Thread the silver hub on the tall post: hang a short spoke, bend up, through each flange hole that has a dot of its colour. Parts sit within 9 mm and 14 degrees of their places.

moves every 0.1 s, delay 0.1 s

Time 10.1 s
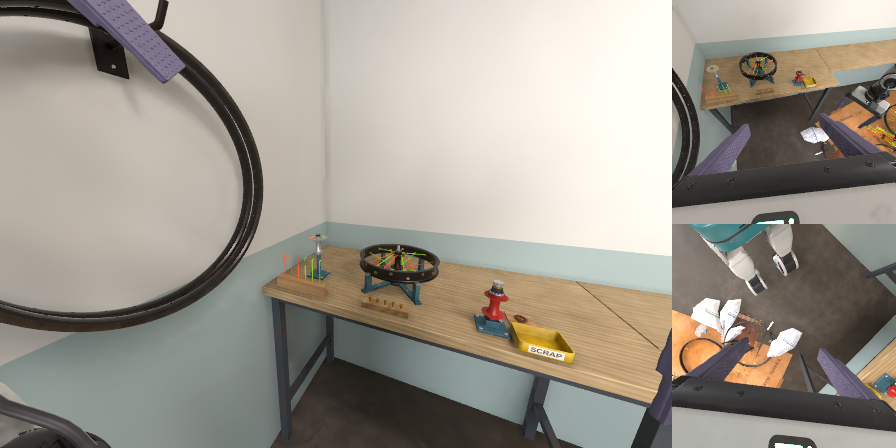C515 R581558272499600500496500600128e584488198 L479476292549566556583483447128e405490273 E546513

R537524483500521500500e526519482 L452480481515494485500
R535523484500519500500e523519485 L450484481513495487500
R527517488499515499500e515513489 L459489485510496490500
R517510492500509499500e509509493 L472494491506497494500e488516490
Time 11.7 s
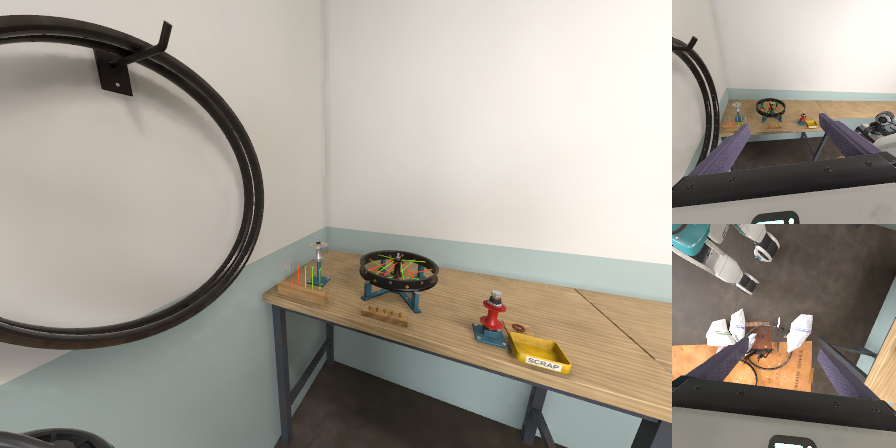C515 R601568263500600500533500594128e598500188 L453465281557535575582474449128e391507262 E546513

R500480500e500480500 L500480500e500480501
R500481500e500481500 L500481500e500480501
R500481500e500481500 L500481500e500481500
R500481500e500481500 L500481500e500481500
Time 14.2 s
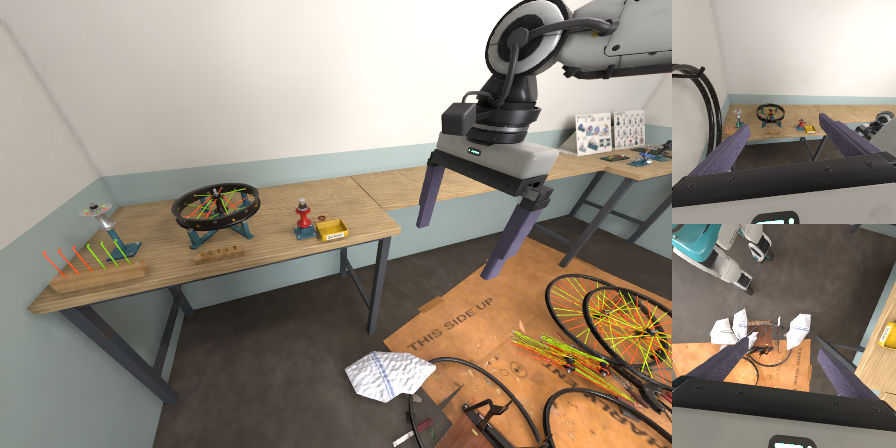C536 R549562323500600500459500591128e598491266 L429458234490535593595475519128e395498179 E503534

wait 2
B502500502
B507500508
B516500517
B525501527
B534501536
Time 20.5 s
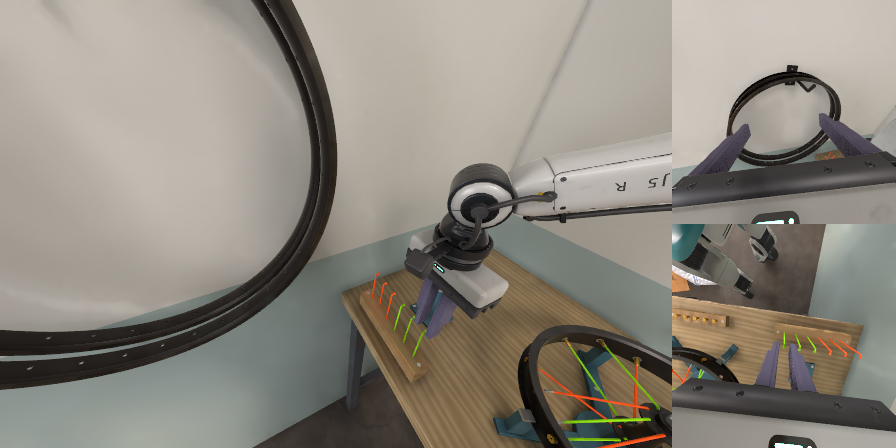C536 R542597308500600500457500590018e602502273 L429458234489535593595475520128e396498178 E503534

hold
R499503501
R499507501
R499510500500501500500
R499511500
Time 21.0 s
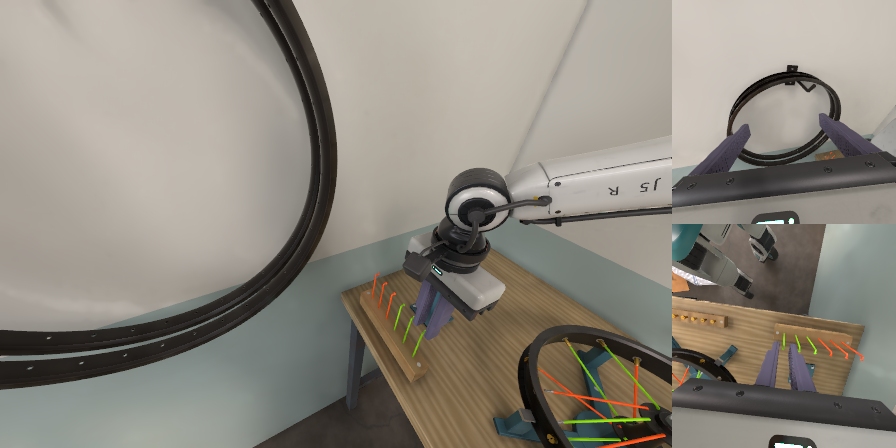C536 R542599308500600500458500591018e602502274 L429458234489535593595475520128e396498178 E503534

R499509501
R499506501e501507504
hold
hold
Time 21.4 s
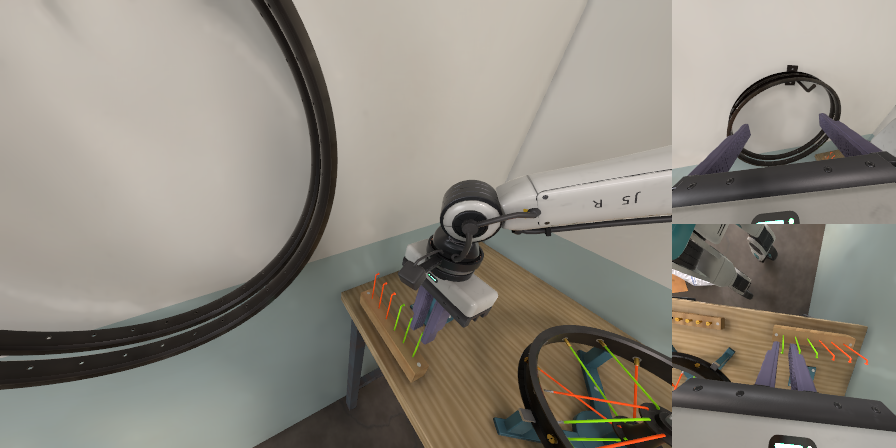C536 R541603309500600500458500591018e601504276 L429458234489535593595475520128e396498178 E503534

hold
R500500499500500500482
hold
R500500500
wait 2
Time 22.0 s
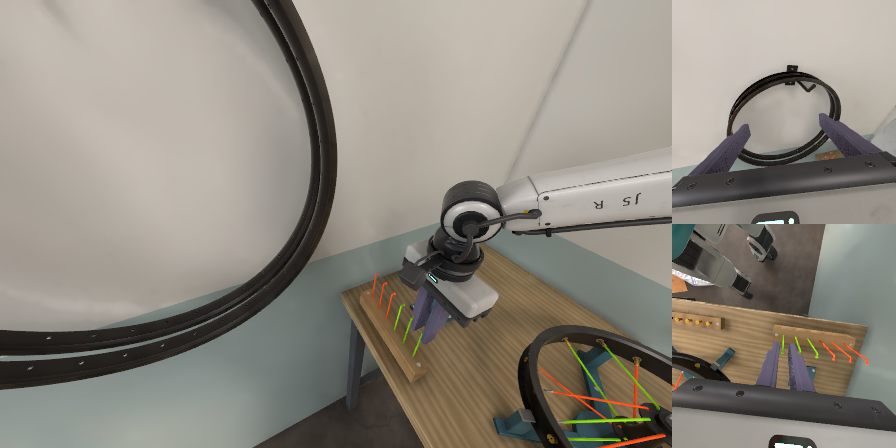C536 R541603309500600500458500591006e602505276 L429458234489535593595475520128e396498178 E503534

hold
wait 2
R500493500
R500485500
R501473501
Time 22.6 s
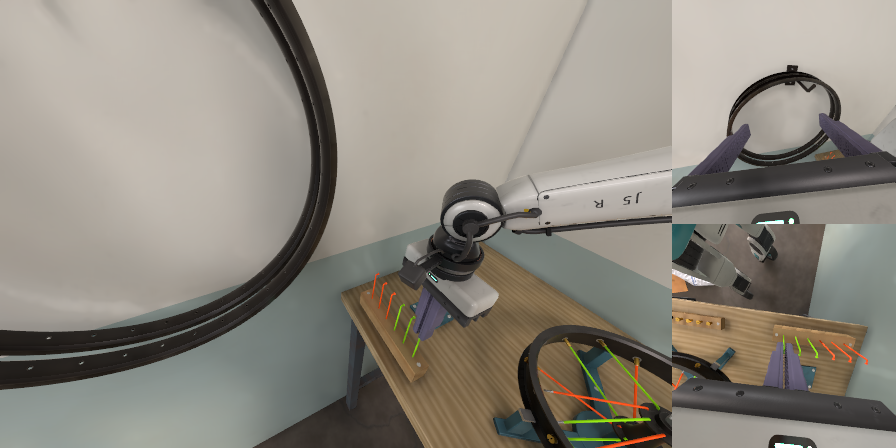C536 R541602308500600500458500591004e602504275 L429458234489535593595475520128e396498178 E503534

R501462501500499500500
R502454502500495500500
R503450504499490500500e501486488
R505449510499485500500e499488490
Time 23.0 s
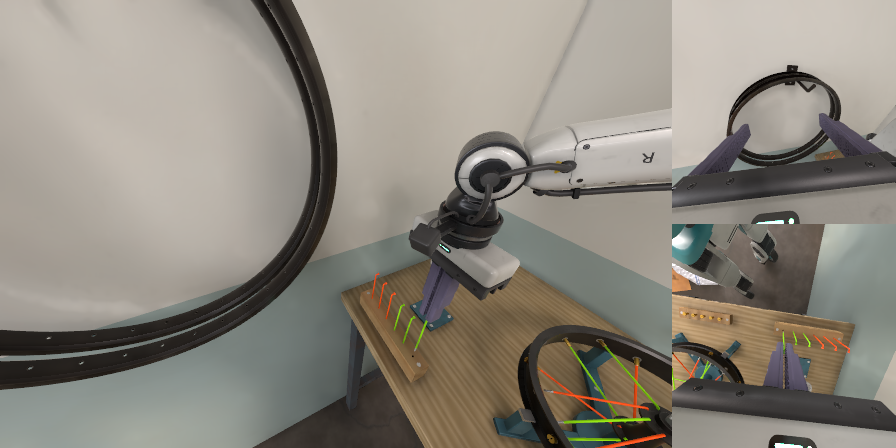C536 R542586309500600501455499589004e604500271 L429458234489535593595475520128e396498178 E503534

R508451515500481499500e498492495
R513457522500480499500e497497500
R517463529500480500500e495499504
R520475534500483500500e493503508
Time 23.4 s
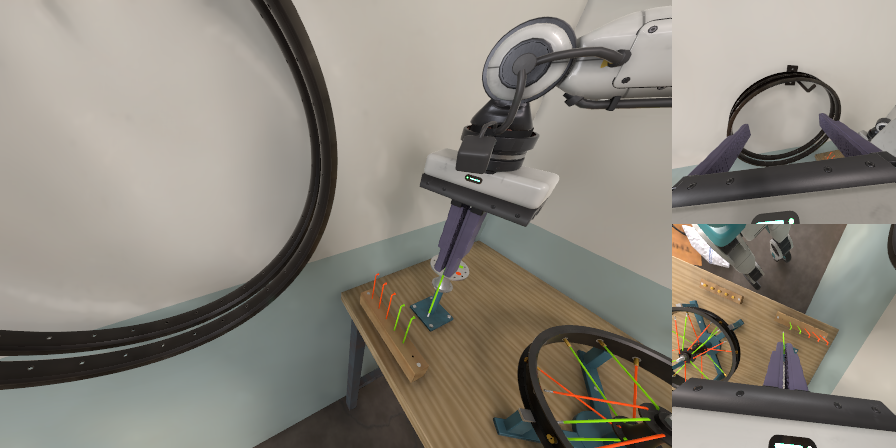C536 R545564316500600500433500574004e604496268 L429458234489535593595475520128e396498178 E503534

R520486535500486499500e492505511
R518496531501491499500e493506511
R514502524501496499500e495505508
R510504516
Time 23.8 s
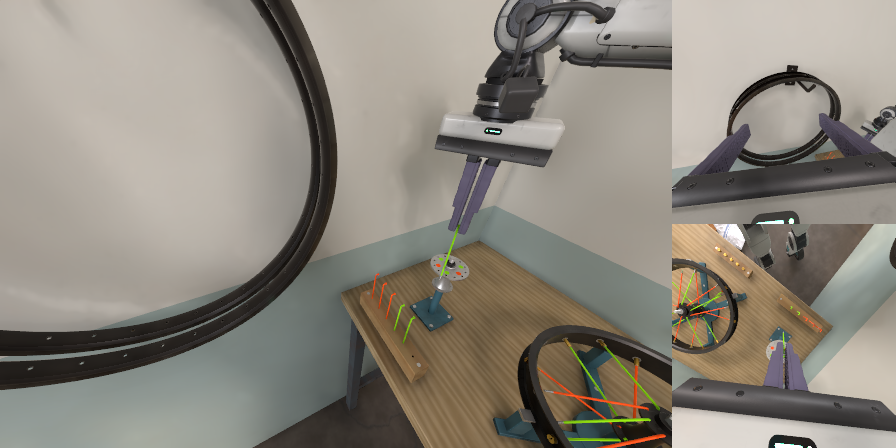C536 R554557330500600499419500559004e600498272 L429458234489535593595475520128e396498178 E503534

R505503510
R502502504
R501501501
hold
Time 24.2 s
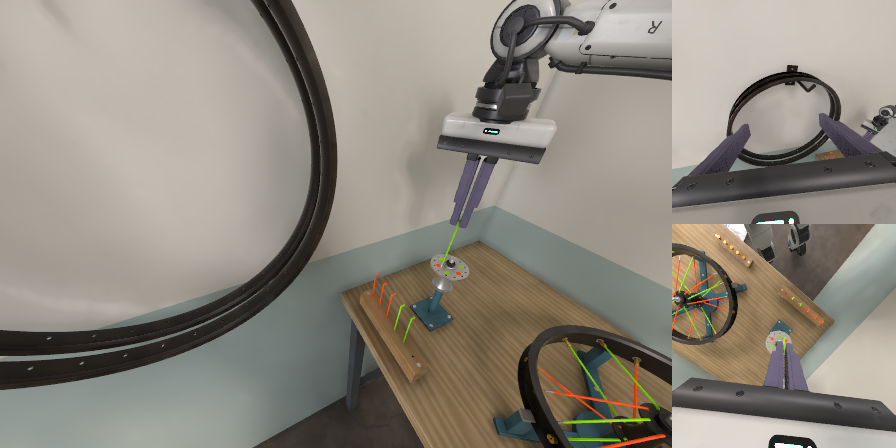C536 R556558335500600500418501558004e599500274 L429458234489535593595475520128e396498178 E503534

hold
hold
R501501497
R503503495
R504504493
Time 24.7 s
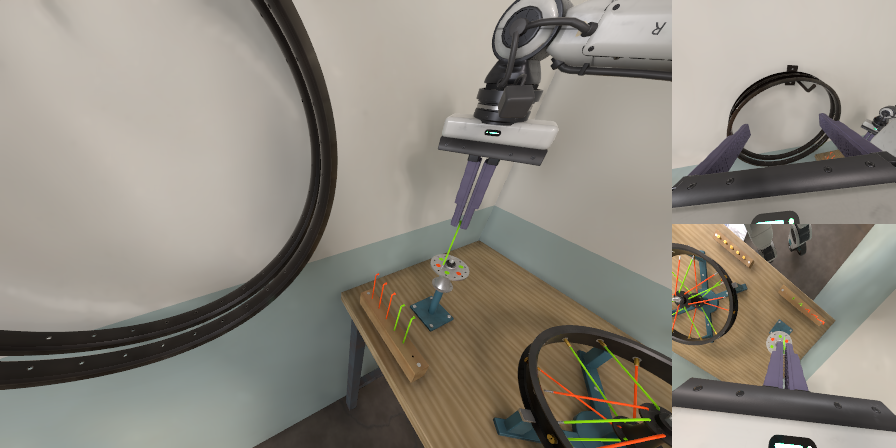C536 R557558334501600500418500558004e600500274 L429458234489535593595475520128e396498178 E503534

R504504493
R503505495
R502506498
R500506500
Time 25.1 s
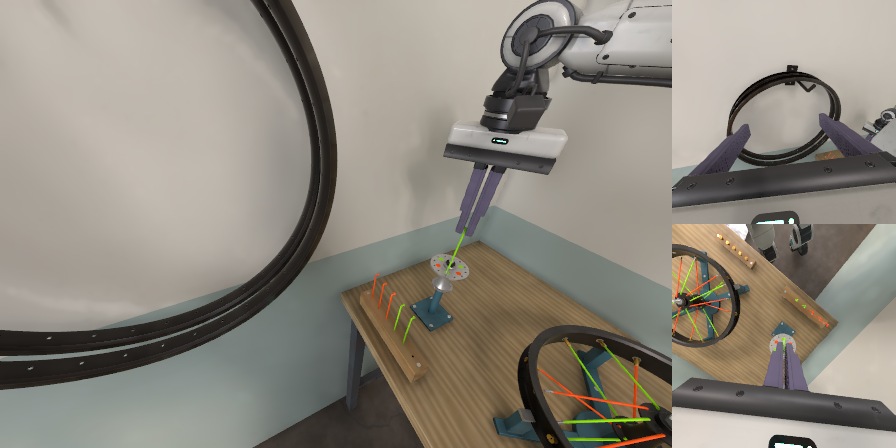C536 R558560332501600500419500558004e603501272 L429458234489535593595475520128e396498178 E503534

R500505501
R500503500500499500500
hold
hold
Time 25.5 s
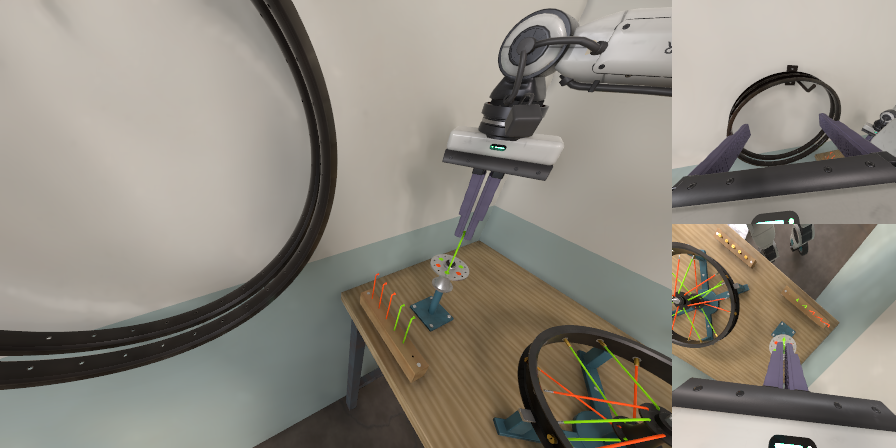C536 R559562332500600500418500557004e603501272 L429458234489535593595475520128e396498178 E503534

hold
R500505500
R500512501
R500523502
R500531503
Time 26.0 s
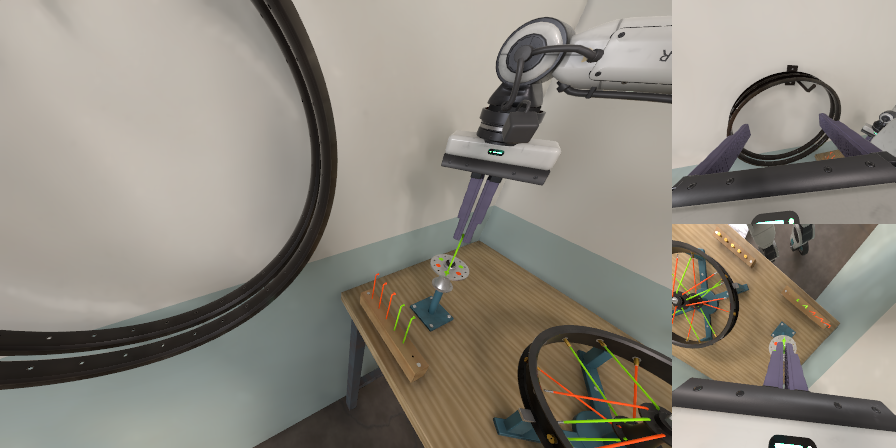C536 R558565332501600500418501557004e604502273 L429458234489535593595475520128e396498178 E503534

R501535502e504510503
R501534502
R500530502
R500524502
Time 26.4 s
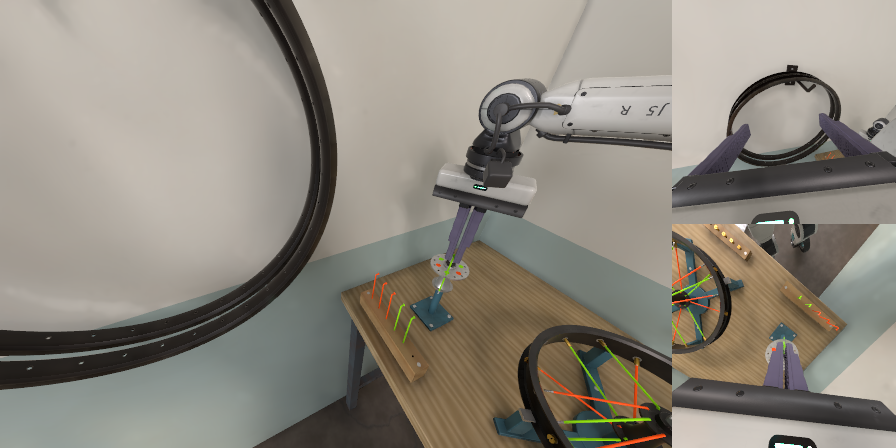C536 R559579333501600500418501557004e605507275 L429458234489535593595475520128e396498178 E503534

R500518501
R500514501
R500511501
R500508500500500501514
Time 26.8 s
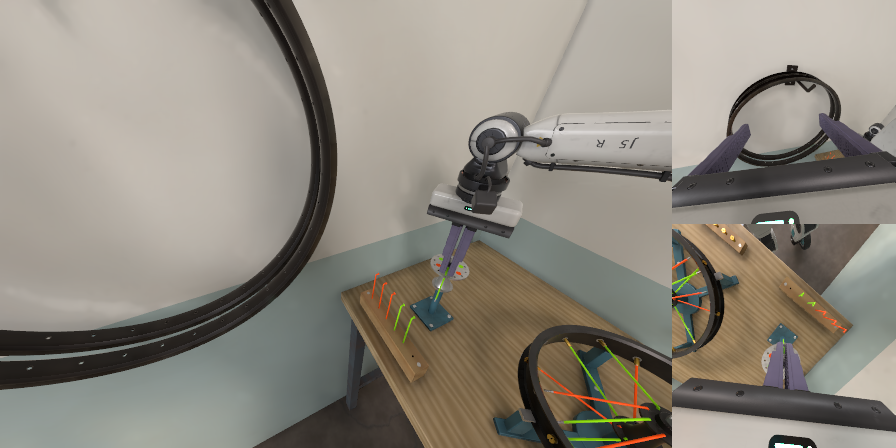C536 R559588334501600500418501557004e606511276 L429458234489535593595475520128e396498178 E503534

hold
hold
hold
hold
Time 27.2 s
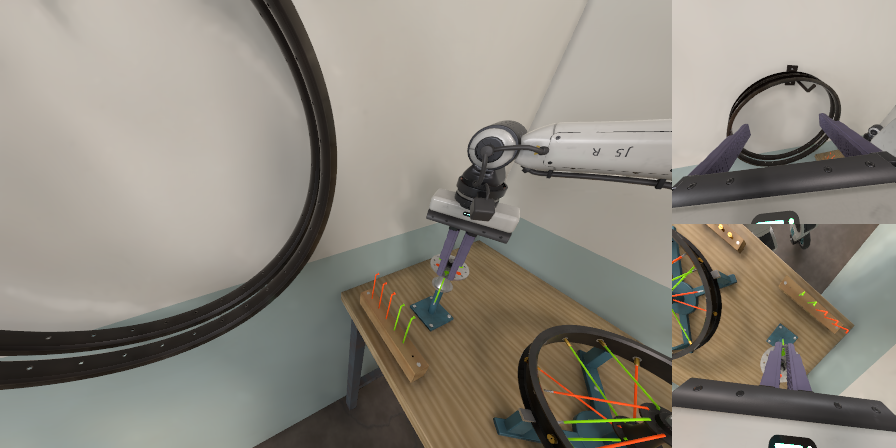C536 R559590334500600500418500557018e606512276 L429458234489535593595475520128e396498178 E503534

hold
hold
hold
R500495500
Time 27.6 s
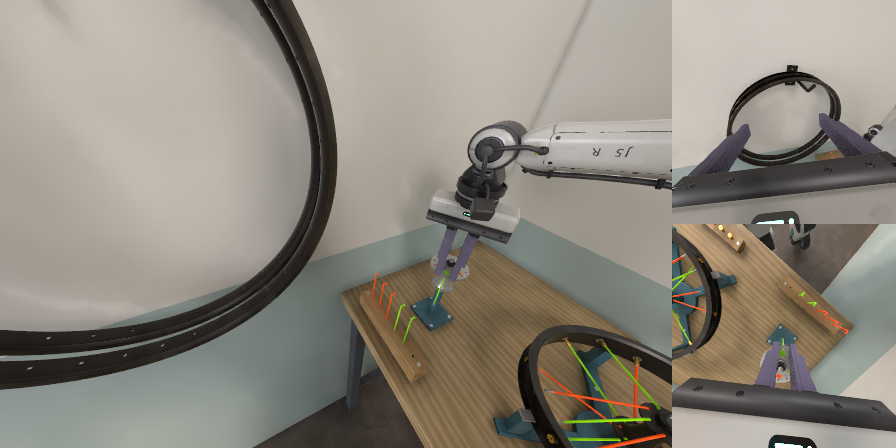C536 R559590334500600500418500557018e606512276 L429458234489535593595475520128e396498178 E503534

R500491500
R499491500
R497493498500501499500
R490495492500503499500
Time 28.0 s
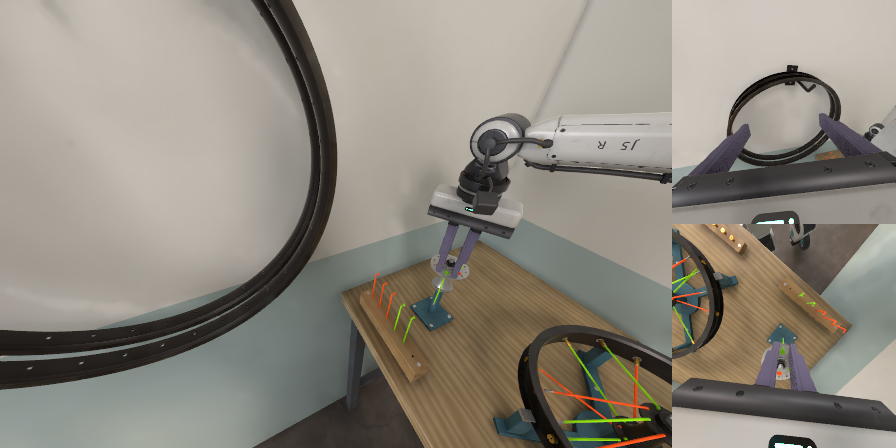C536 R559587334500600500418500557018e606511276 L429458234489535593595475520128e396498178 E503534

R482497485500507500500e496491498
R472501478500516500500e493488499
R466506473500524500500e490488501
R468512473500526500500e488490503
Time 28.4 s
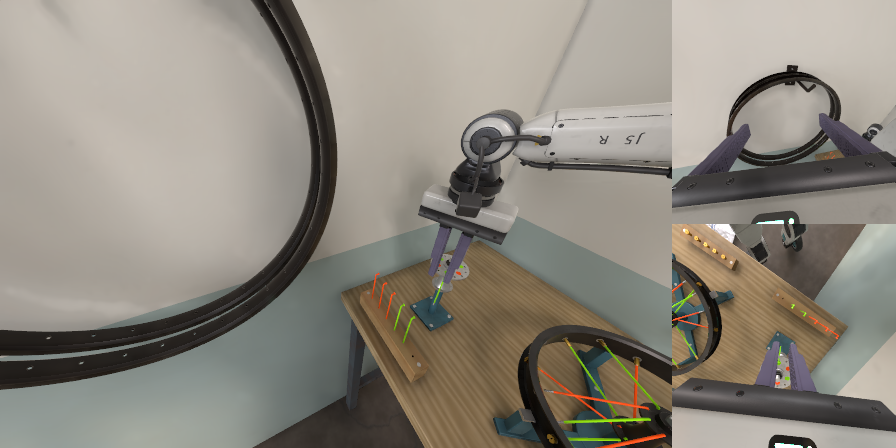C536 R551586327501600500427500568018e604507276 L429458234489535593595475520128e396498178 E503534

R473516477500524501500e488494504
R480517484500517501500
R488518490499510501500
R493515495499505501500
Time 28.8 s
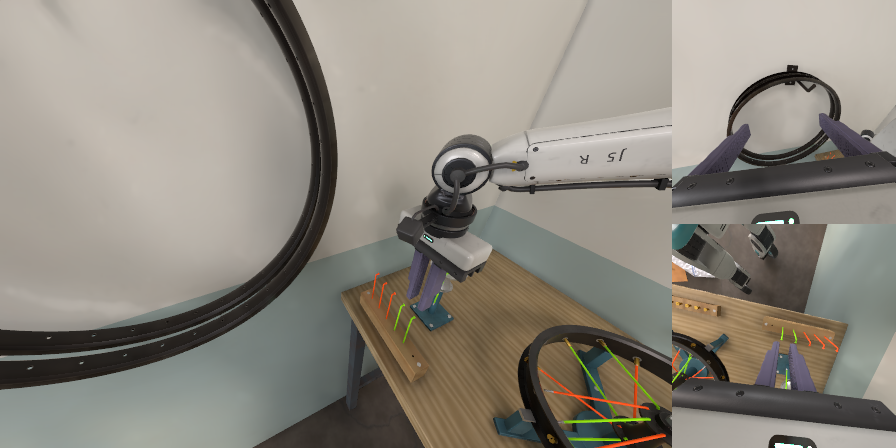C536 R539592317501600501453500588018e599504277 L429458234489535593595475520128e396498178 E503534

R497509498500502500500
R500504499
hold
hold
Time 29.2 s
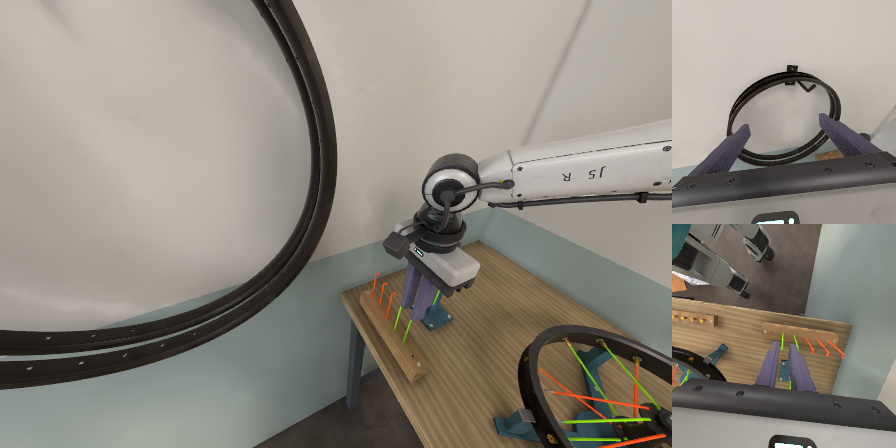C536 R537597316501600500458500591018e598505279 L429458234489535593595475520128e396498178 E503534

hold
R500503500
R500507500
R500511499
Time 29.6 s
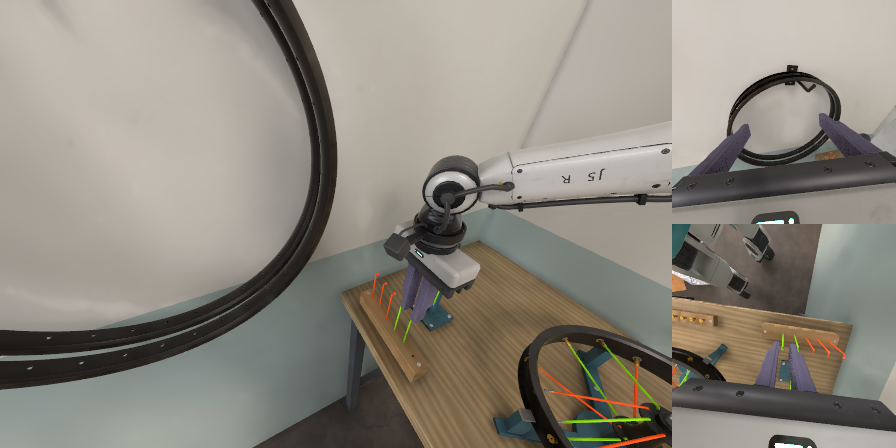C536 R537598316500600500458500591018e598505279 L429458234489535593595475520128e396498178 E503534

R500512499
R501509499
R501505500
R500502500
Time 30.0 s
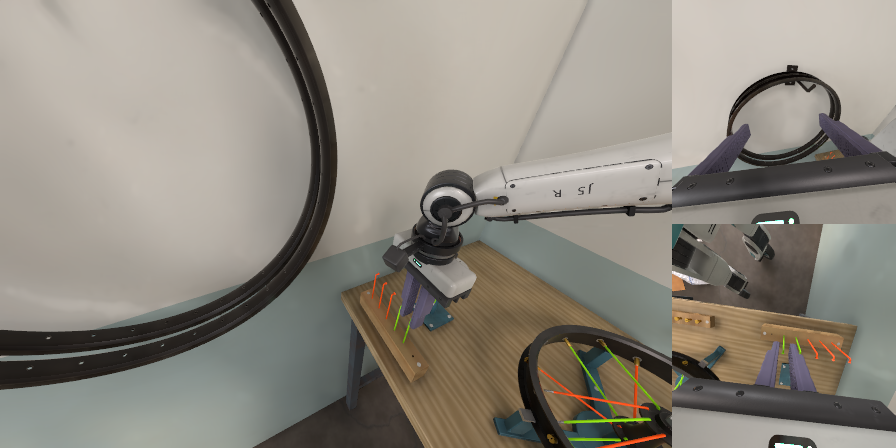C536 R538602315501600500458500591018e598507280 L429458234489535593595475520128e396498178 E503534

hold
R500500500500500500482
hold
hold
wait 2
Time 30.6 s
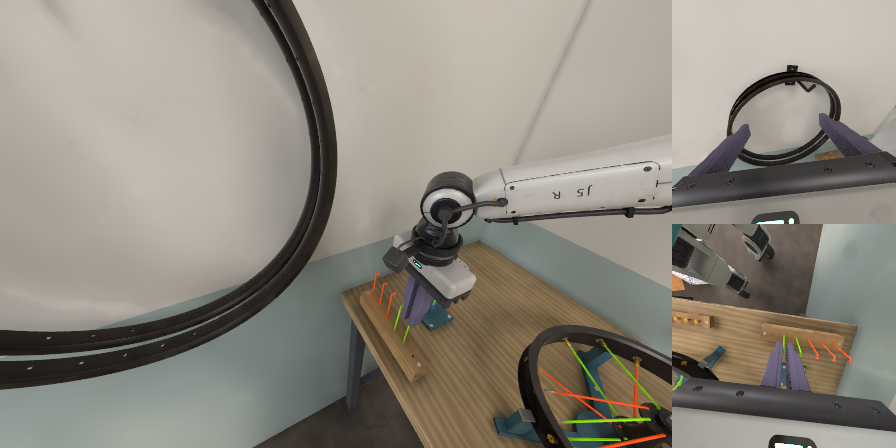C536 R538603315501600500458500591004e598508280 L429458234489535593595475520128e396498178 E503534

hold
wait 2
R500494500
R500486500
R500474500
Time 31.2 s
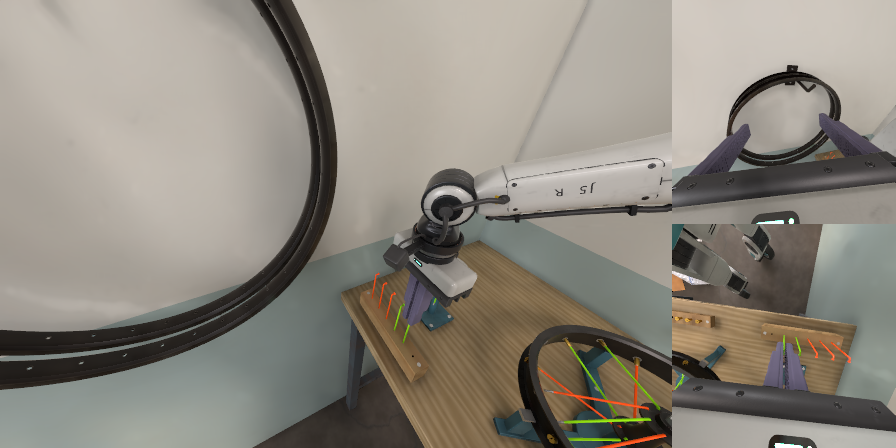C536 R538601315500600500458500591004e598507280 L429458234489535593595475520128e396498178 E503534

R501464501500502500500e501484489
R502456502500511500500e500480487
R503452504499521500500e498479487
R505453509499534500500e495479487
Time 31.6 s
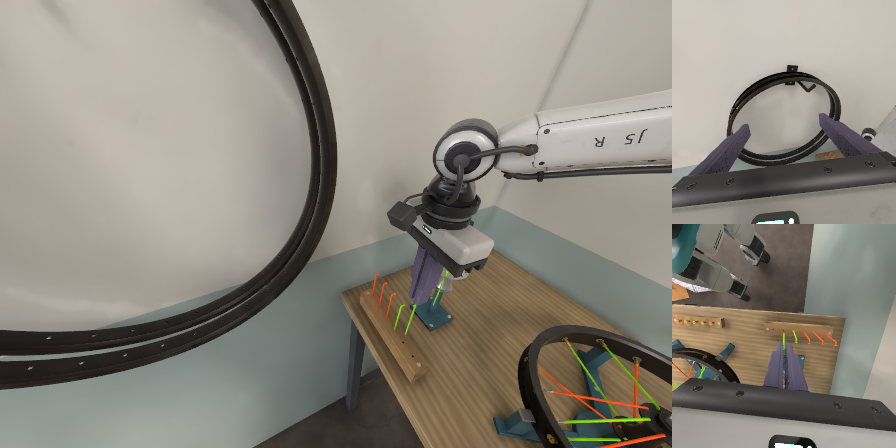C536 R538584316500600500469500595004e599501275 L429458234489535593595475520128e396498178 E503534

R508457514500543500500e491480488
R511461519500547499500e490483491
R514465524500548499500e488486495
R518473530500548500500
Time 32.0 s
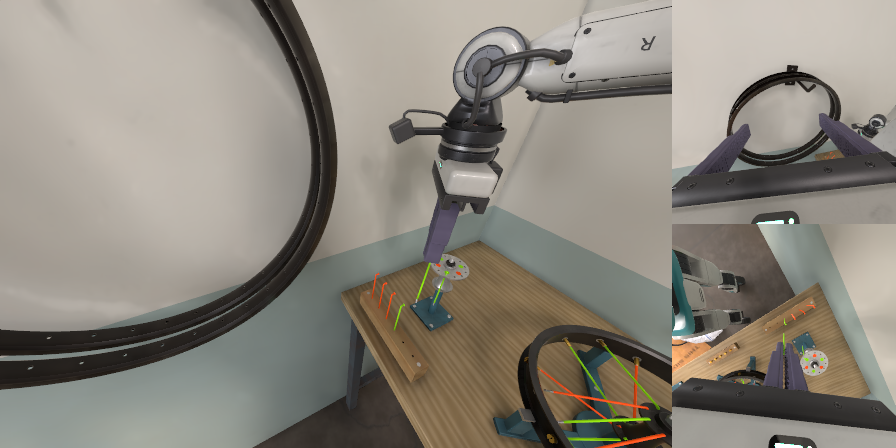C536 R542565323500600499533501594004e596493270 L429458234489535593595475520128e396498178 E503534

R520479534501547500500e490501507
R521488535501540499500
R521494534500531499500e490510515
R518499529500520500500e495514515
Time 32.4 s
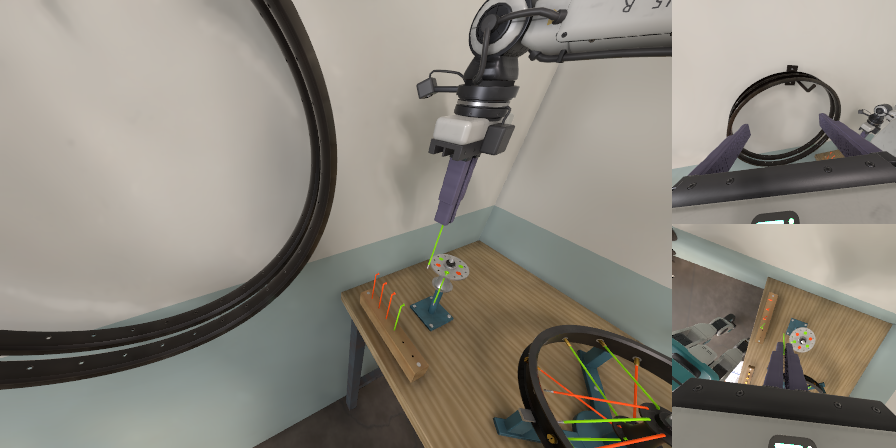C536 R551557338500600499584501554004e590492273 L429458234489535593595475520128e396498178 E503534

R514503522501509500500e496512512
R509504514501503499500e496508507
R505502509
hold
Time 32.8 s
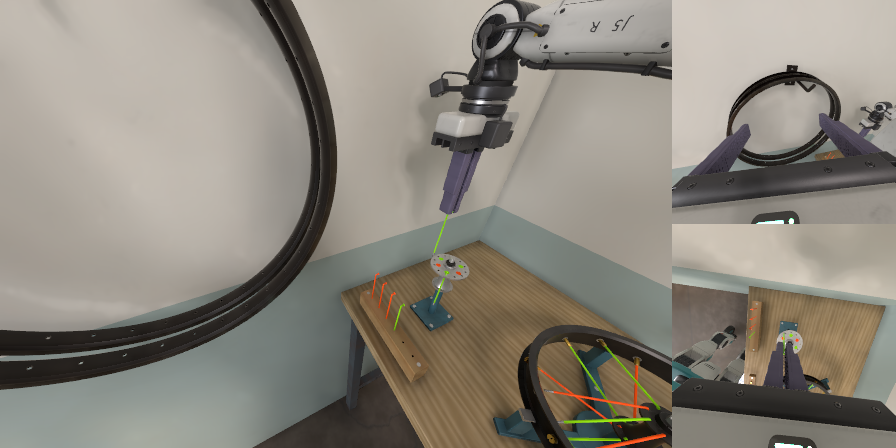C536 R556558346500600500591500542004e588497278 L429458234489535593595475520128e396498178 E503534

R501501501
hold
R500500500
hold
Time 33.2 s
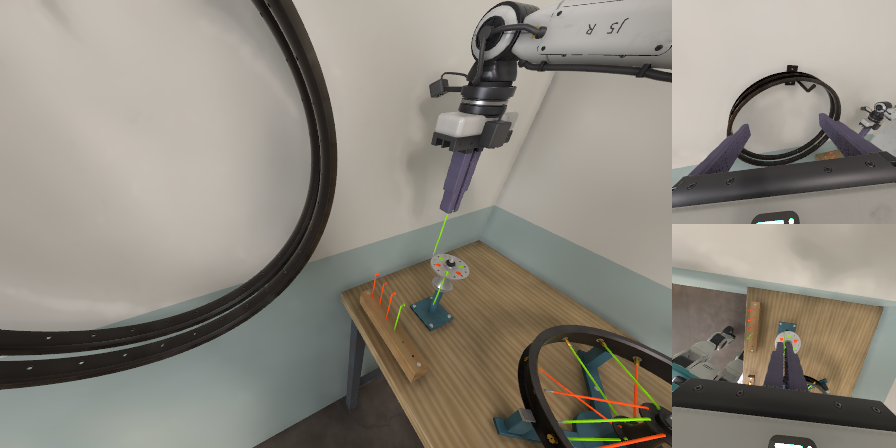C536 R557558347500600500591500542004e587497279 L429458234489535593595475520128e396498178 E503534

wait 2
R503502501
R507503502
R509504502
R509504502
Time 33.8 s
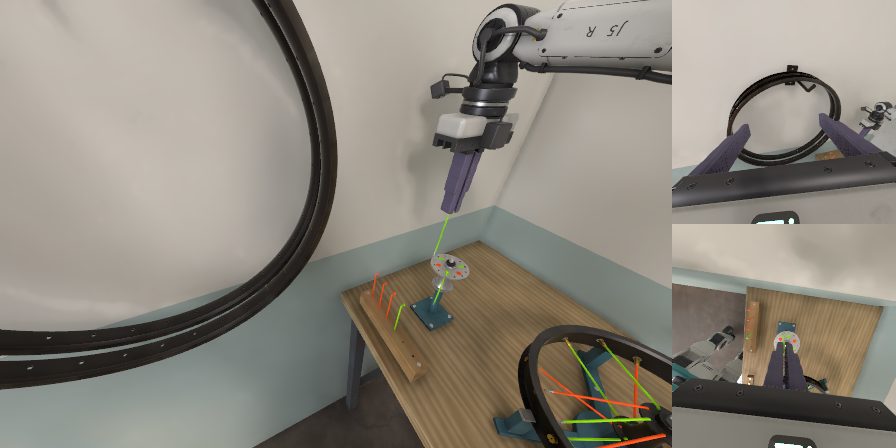C536 R558558347500600500591500542004e588498279 L429458234489535593595475520128e396498178 E503534

R507505502
R504506501
R501506500
R500505500
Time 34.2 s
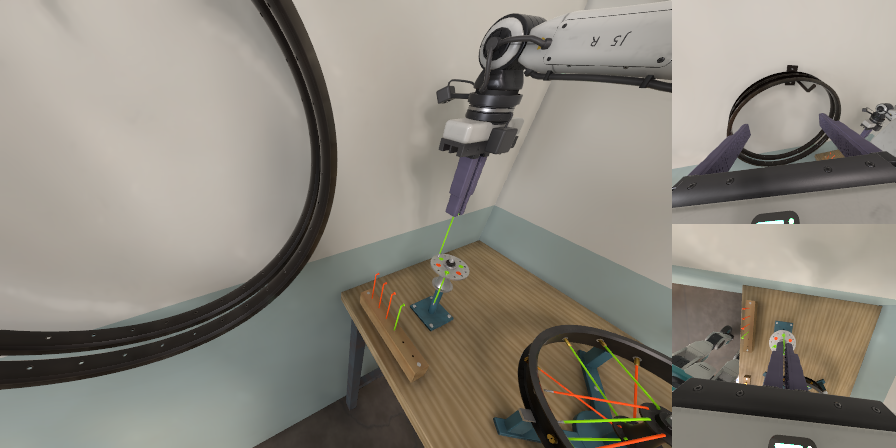C536 R561561348500600500591500542004e590499279 L429458234489535593595475520128e396498178 E503534

hold
hold
hold
R500505500
